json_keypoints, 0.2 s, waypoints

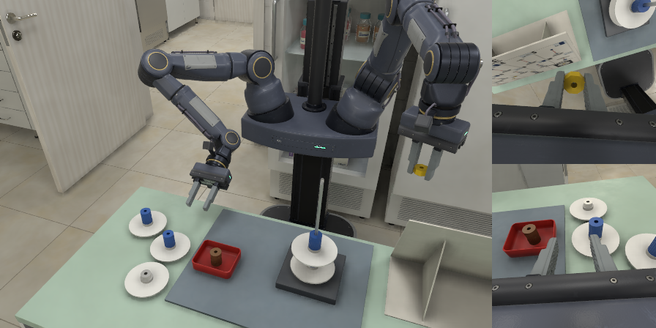R 530 -222 105, 92 -6 -38, -7 -100 0, 43. L 566 311 356, 0 0 -100, -43 -90 0, 25. Base. Camera 1296 189 824, -78 -27 -56, -32 95 -2
{"right": {"points": [419.3, -214.7, 150.0, 532.3, -190.6, 105.0, 528.1, -253.4, 104.8]}, "left": {"points": [566.5, 310.5, 476.4, 556.9, 290.6, 356.3, 576.0, 331.1, 356.4]}, "base": [0.0, 0.0, 0.000]}

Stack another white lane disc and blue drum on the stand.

{"right": {"points": [417.5, -263.4, 144.4, 531.9, -247.2, 99.2, 523.3, -309.5, 98.9]}, "left": {"points": [566.5, 310.5, 476.3, 562.3, 301.8, 356.3, 570.8, 319.9, 356.4]}}
